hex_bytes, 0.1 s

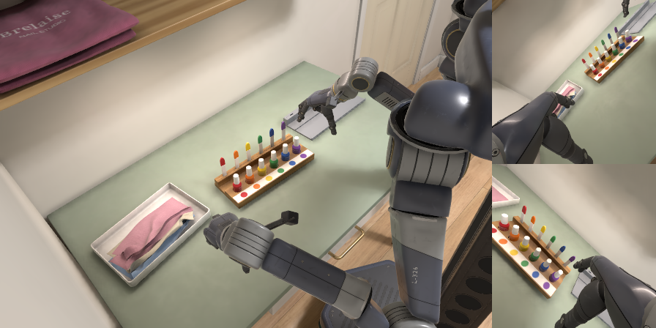R 156 740 905, -1 100 1, -76 -2 64, 96, tips 15 -12 123, 24 106 124, 6 106 126, -10 40 66, -21 39 59. L -89 724 471, -4 100 7, 47 9 -88, 96, tips 15 12 123, 24 -104 125, 6 -106 125, -10 -40 66, -21 -39 59. Base. Camera 895, -6 70 71, 100 8 0

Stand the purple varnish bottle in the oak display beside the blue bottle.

7D37937C180F7FF7E90008008008008008008008008008008008008008008008008048037E0800800800000800800800800800800800800800800800800800800800800800800
